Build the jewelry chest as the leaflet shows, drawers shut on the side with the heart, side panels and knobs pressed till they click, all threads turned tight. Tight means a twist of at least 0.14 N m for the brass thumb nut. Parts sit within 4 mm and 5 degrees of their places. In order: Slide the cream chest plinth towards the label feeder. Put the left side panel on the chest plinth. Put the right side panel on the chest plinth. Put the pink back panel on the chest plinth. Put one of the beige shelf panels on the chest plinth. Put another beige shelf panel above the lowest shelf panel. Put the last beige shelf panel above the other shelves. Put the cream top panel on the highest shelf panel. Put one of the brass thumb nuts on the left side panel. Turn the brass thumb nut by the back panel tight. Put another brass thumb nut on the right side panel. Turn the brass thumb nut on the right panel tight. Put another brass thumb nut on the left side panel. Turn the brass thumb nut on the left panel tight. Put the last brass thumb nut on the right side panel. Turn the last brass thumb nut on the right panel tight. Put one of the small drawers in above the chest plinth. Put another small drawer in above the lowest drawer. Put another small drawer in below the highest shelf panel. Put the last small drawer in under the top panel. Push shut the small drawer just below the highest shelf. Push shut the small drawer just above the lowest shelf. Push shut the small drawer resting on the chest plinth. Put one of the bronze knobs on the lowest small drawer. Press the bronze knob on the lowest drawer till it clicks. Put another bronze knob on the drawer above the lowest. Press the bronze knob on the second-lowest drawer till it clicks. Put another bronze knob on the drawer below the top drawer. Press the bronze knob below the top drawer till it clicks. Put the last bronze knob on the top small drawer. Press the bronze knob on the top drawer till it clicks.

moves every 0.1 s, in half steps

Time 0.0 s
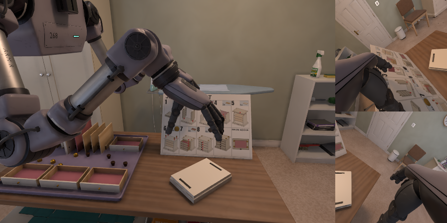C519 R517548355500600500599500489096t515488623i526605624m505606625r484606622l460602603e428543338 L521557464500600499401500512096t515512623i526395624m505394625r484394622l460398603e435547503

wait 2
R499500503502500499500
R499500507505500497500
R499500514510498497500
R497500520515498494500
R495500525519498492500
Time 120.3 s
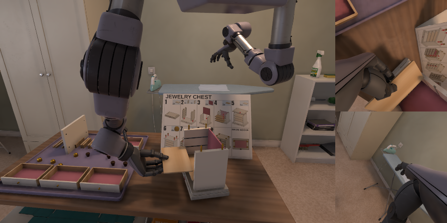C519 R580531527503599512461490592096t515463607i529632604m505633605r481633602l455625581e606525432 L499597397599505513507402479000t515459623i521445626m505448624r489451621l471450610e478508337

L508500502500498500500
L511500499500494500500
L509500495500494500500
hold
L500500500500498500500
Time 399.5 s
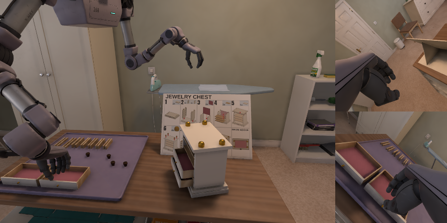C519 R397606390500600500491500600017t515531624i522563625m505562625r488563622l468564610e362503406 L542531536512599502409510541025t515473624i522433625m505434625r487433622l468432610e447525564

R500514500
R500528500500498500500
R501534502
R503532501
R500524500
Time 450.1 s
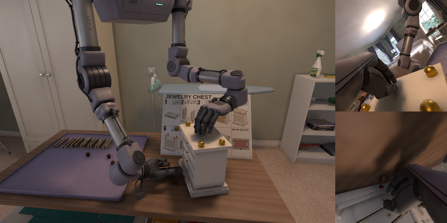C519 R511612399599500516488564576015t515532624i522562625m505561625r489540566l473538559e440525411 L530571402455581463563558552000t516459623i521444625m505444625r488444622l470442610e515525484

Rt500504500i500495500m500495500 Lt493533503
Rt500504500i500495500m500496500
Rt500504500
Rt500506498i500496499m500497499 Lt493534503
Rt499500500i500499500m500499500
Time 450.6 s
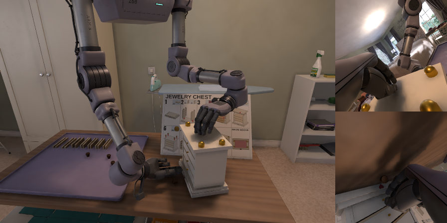C519 R511612399599500516488564576002t515539623i521556625m505555625r489540566l473538559e440525411 L530571402455581463563558552000t516459623i521444625m505444625r488444622l470442610e515525484

R501496502t500502499i500498499m500499499 Lt493533503
R504490503t501508497i500496498m500496498r500500498l500500498
R506488503t500499500i500501500m500501500r500500501l500499500
R511492503t500502500i500499500m500499500r500500499l500500499 Lt493532503
R513496502t501507498i500496499m500497499r500500497l500501498
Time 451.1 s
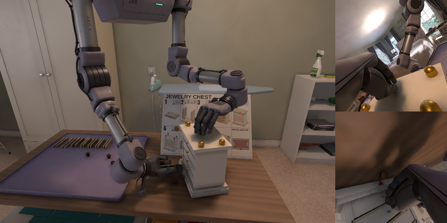C519 R513610400599500516488564576000t515541623i521554624m505554624r489540565l473537558e439525413 L530571401455581463563558552000t516459623i521444625m505444625r488444622l470442610e515525484

R515498503t501512496i499493498m500494498r500500497l500500497
R517498502t501509496i500495498r500500497l500500498
R519496501t500494502i500503501m500504502r500500503l500500503
R513496500m500505502
Rl500500503
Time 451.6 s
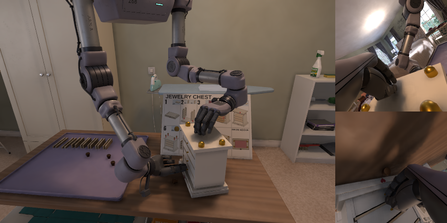C519 R516609400599501516487564576000t515539624i521554624m505555625r489540565l473538559e441525414 L530571401455581463563558552000t515459623i521444625m505444625r488444622l470442610e515525484

Lt493532503
Ri500503501
Ri500504501
R497500499 Lt493532503
R478504498i500504502
R460506497 Lt493533504
R450504495i500499500
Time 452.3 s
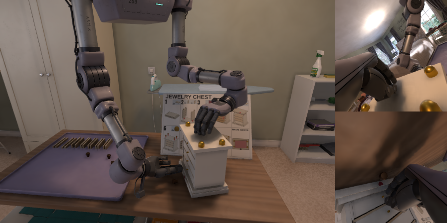C519 R510610399599500516487564576004t515538624i521558626m505556625r489540566l473538560e438525413 L530571401455581463563558552000t516459623i521444625m505444625r488444622l470442610e515525484

R461502496i500498499
hold
R496500500
Lt493534503
hold
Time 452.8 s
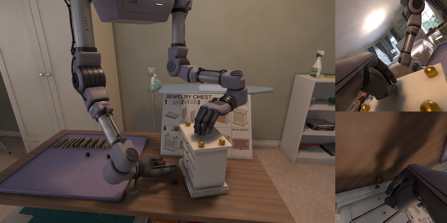C519 R506610399599500516488564576003t515538624i521556625m505556625r489540566l473538560e435525413 L530571401455581463563558552000t516459623i521444625m505444625r488444622l470442610e515525484

R495492496
R489480488
R487478489
R494488492
hold
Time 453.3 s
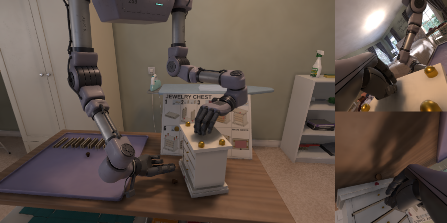C519 R504607396599500516487564576003t515538624i521556625m505556625r489540566l473538560e430525415 L530571401455581463563558552000t516459623i521444625m505444625r488444622l470442610e515525484

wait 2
Rt499499501i500502501
Rt499488502i501514503m500494494
Rt499471503i503531503m500485475
Rt501460500i504541499m500486459
Rt501462496i503533496m500495460
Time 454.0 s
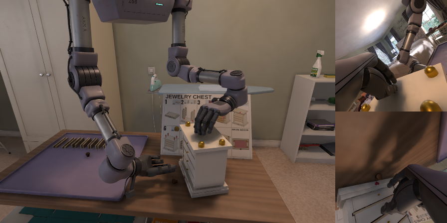C519 R505607396599500516488564576038t514511628i524587629m505541599r489540566l473538560e431525415 L530571401455581463563558552000t516459623i521444625m505444625r488444622l470442610e515525484

Ri502518496m500502477 Lt492533502
Rt500489497
Rm500502497 Lt492533503
Rm500501498
hold
hold
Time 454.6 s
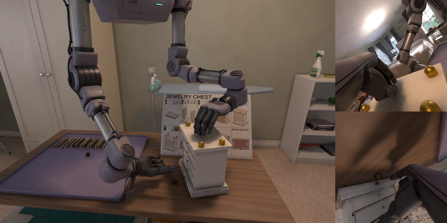C519 R505607396599500516488564576072t515488623i526605625m505544574r489540566l473538560e431525415 L530571401455581463563558552001t515460623i521444625m505444625r488444622l470442610e515525484

R500498500490492490500t500508502i500497501
R500496500479484482500t500512501i499494501
R499496498474480477500t500513501i499491501
R499498498474480477500t500511500i499490500
R501496497474480477500t500510500i499490500
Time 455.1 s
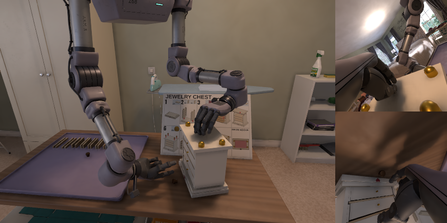C519 R504605396594488531490579560050t515503625i525593626m505544574r489540566l473538560e433525412 L530571401455581463563558552001t515460623i521444625m505444625r488444622l470442610e515525484

R499496498475480479500t500511500i499490500
R499496498477480478500t500512500i499490500
R501496497476482477500t500511500i499490500 Lt493533504
R502494499476482477500t500509500i499490500 Lt493532504
R502494499476480477500t500508500i499489500
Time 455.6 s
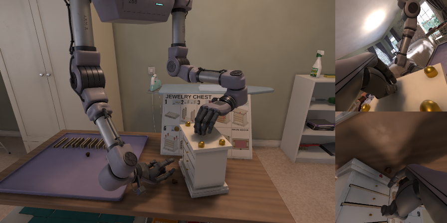C519 R504603397583479551499592540026t515519625i523577626m505544574r489540566l473538560e436525407 L530571402455581463563558552000t516459624i521444625m505444625r488444622l470442610e515525484

R501496497476480477500t500499500i500498500 Lt493533503
R501496497476482477500t500506499i499490498m500500499r500500499l500500499
R501494497476482477500t500499500i500497500m500500499r500500501l500499500
R501494497479482477500t500503500i500496500m500500501l500499500
R503494496478480476500t500508499i499493499m500500499r500500499l500500499 Lt493534502
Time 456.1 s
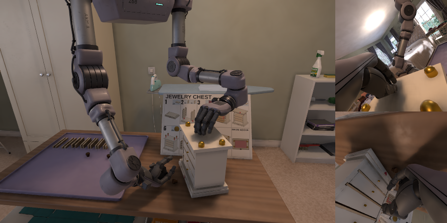C519 R504602397568475569515597521018t515523624i522569626m505543574r489540566l473537559e440524403 L530571402455581463563558552000t516459624i521444625m505444625r488444622l470442610e515525484

R502494499478480476500t501520495i498481494m500500497r500500497l500500498 Lt493533502
R502494499478482476500t500499500i500501500m500500501r500499500l500501500 Lt493532502
R502494499478482476500t500493501m500500502r500500501l500500501
R504494498478482476500m500500502r500500502 Lt493531504
R504494498478480476500
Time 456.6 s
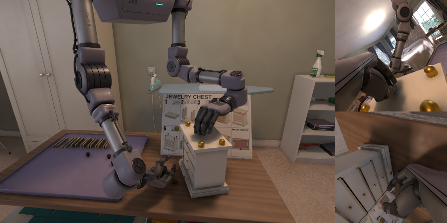C519 R503601397551477583532594506015t515525624i522567625m505544574r489540566l473537559e444523399 L530571401455581463563558552001t516460622i521444625m505444625r488444622l470442610e515525484

R504494498479480473500
R504492498479482473500
R502492499480482475500 Lt494532504
R500494500478482476500
R504496498479482473500
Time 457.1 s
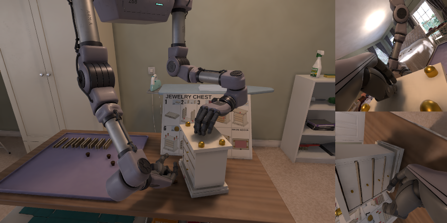C519 R503599396529487595556583494017t515524624i522568625m505544574r489540566l473537559e448522396 L530571401455581463563558552001t516460622i521444625m505444625r488444622l470442610e515525484

R502496499479480473500 Lt493531504
R503496496480480475500
R501498497480482475500 Lt493530504
R503498496479482473500
R503500496479482473500 Lt494530504
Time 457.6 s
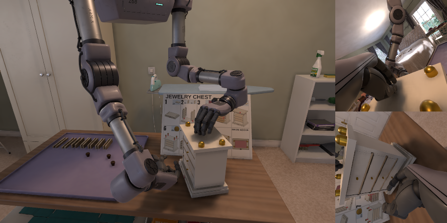C519 R503599396510501599576565491017t515524624i522568625m505544574r489540566l473537559e452520393 L530571401455581463563558552000t516459623i521444625m505444625r488444622l470442610e515525484

R504500498481482474500 Lt494529504
R504500498481482474500
R501502497480480475500
R501502497479480473500 Lt494528504
R502500499480482472500
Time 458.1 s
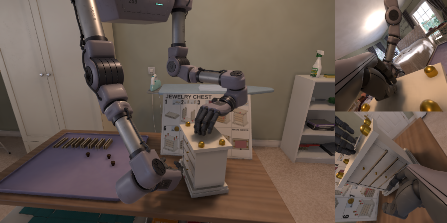C519 R503600395496519598590543496017t515524624i522568625m505544574r489540566l473537559e456518390 L530571401455581463563558552000t516459622i521444625m505444625r488444622l470442610e515525484

R500500500481482474500
R500502500480482475500 Lt494527504
R503502501479480473500 Lt494527505
R501502502481480474500 Lt494526505
R500502500481482474500
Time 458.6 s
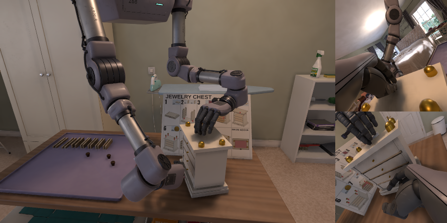C519 R503601394486539591598520506017t515524624i522568625m505544574r489540566l473537559e457519391 L531571402455581463563558552000t516457624i521444625m505444625r488444622l470442610e515525484

R499502498481482474500
R498502501480480472500 Lt494529503
R500502500480480472500 Lt494529503
R498502501481482474500 Lt494530503
R498502501481482474500
